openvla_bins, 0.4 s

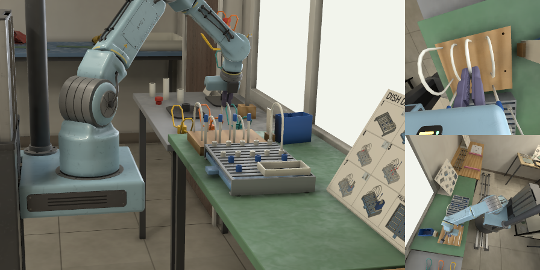R 78 -104 2138, -10 82 56, 98 -3 22, 5. Base. Camera 538, 2 -97 -25

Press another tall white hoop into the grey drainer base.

128 120 126 128 128 128 0 128 128 128
